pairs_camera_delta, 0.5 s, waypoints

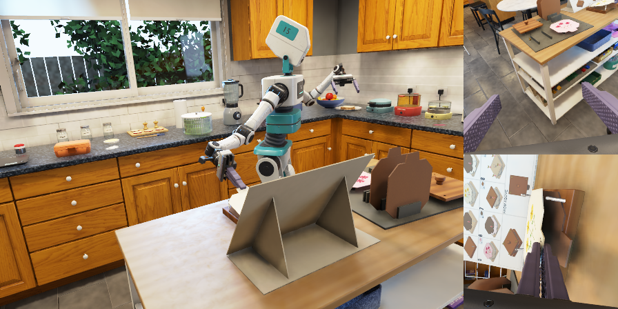R 40 129 1220, 48 57 -67, -14 80 59, 4. L 766 -418 2095, -2 72 -69, -99 7 9, 128. Base. Camera 535, -6 -96 -28

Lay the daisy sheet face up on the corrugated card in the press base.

R: position x=+0 y=+21 z=+9 rotation rx=+1.7 ry=+0.2 rz=+1.2 grip=+16 | L: position x=+0 y=+0 z=-1
